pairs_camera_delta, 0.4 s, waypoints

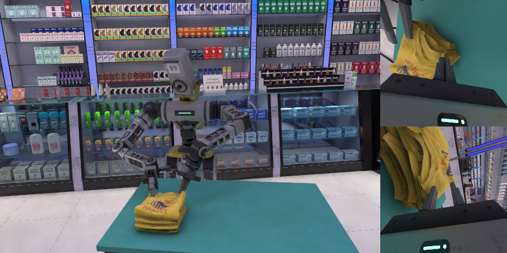R -170 290 1291, 13 44 -89, -6 -89 -45, 32. L -40 289 1291, -39 91 14, 90 34 27, 2. Base. Camera 679, -3 -97 -24

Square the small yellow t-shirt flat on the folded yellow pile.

R: position x=-5 y=-1 z=+2 rotation rx=+0.0 ry=+0.0 rz=+0.1 | L: position x=-4 y=+1 z=+1 rotation rx=-2.4 ry=-2.7 rz=+11.4 grip=-2 | base forward=+0 left=+0 turn_left=+0.0
